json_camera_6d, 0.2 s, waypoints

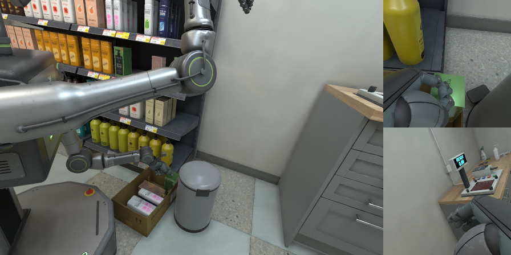R 129 -450 628, 6 11 99, 99 10 -7, 114, tips 18 -13 147, 25 124 148, 5 125 149, -15 125 145, -33 123 122. L -154 335 1148, 41 91 7, -2 9 -100, 0, tips 39 -93 112, 37 -117 149, 6 -48 76, -12 -45 70, -26 -45 65. Camera 1045, 13 -89 -44
{"right": {"position": [0.129, -0.450, 0.628], "rotation": [0.105, -0.989, 0.100, 0.993, 0.098, -0.072], "gripper": 0.114, "thumb": [0.018, -0.013, 0.147], "index": [0.025, 0.124, 0.148], "middle": [0.005, 0.125, 0.149], "ring": [-0.015, 0.125, 0.145], "little": [-0.033, 0.123, 0.122]}, "left": {"position": [-0.154, 0.335, 1.148], "rotation": [0.912, -0.406, -0.057, -0.021, 0.091, -0.996], "gripper": 0.000, "thumb": [0.039, -0.093, 0.112], "index": [0.037, -0.117, 0.149], "middle": [0.006, -0.048, 0.076], "ring": [-0.012, -0.045, 0.070], "little": [-0.026, -0.045, 0.065]}}

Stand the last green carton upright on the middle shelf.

{"right": {"position": [0.128, -0.449, 0.627], "rotation": [0.104, -0.990, 0.099, 0.993, 0.097, -0.072], "gripper": 0.114, "thumb": [0.018, -0.013, 0.147], "index": [0.025, 0.124, 0.148], "middle": [0.005, 0.125, 0.149], "ring": [-0.015, 0.125, 0.145], "little": [-0.033, 0.123, 0.122]}, "left": {"position": [-0.140, 0.341, 1.142], "rotation": [0.877, -0.436, -0.201, -0.158, 0.134, -0.978], "gripper": 0.000, "thumb": [0.038, -0.093, 0.112], "index": [0.034, -0.127, 0.146], "middle": [0.006, -0.048, 0.076], "ring": [-0.011, -0.045, 0.070], "little": [-0.026, -0.045, 0.065]}}
